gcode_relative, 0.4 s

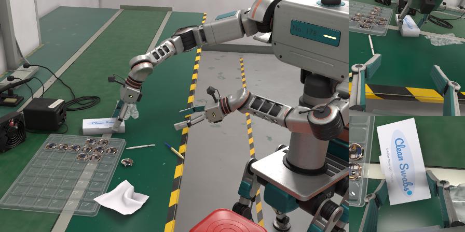R 718 -480 780, 37 -21 -91, -49 -87 0, 80. L 542 -274 823, 58 -70 -42, -77 -64 0, 108. Camera 1524 866 1586, -57 -69 -44, -78 63 2

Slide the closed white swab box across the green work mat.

T1 G91 G1 X-22.6 Y25.9 Z1.2 A0.1 B0.0 C-3.9 S75.7
